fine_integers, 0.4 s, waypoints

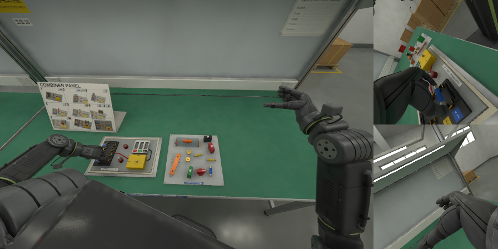R 539 -107 1282, 42 87 -26, 91 -41 9, 81, tips 13 -10 103, 18 89 104, 3 90 105, -11 90 102, -24 88 86. L 244 551 908, 21 14 -97, -34 94 6, 32, tips 13 -8 105, 12 -67 105, 5 -38 53, -9 -36 47, -18 -35 42. Base. Camera 123 30 1550, 59 23 -77, 37 -93 0
53880,-10716,128168,-17278,-12030,-14141,8060,1253,-1035,10329,1775,8898,10427,330,8962,10528,-1055,8990,10218,-2365,8785,8576,24394,55112,90814,-4860,28666,1542,3157,1277,-805,10466,1239,-6665,10528,512,-3778,5262,-862,-3599,4715,-1839,-3536,4238,0,0,0

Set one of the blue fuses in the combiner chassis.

53891,-10708,128161,-17267,-12026,-14155,8060,1252,-1034,10329,1776,8898,10428,330,8961,10529,-1056,8989,10218,-2365,8784,8576,24328,54860,89941,-4790,28739,2032,1605,1310,-2036,10360,1421,-5499,10426,511,-3729,5333,-873,-3620,4714,-1807,-3538,4226,-8,-14,-1
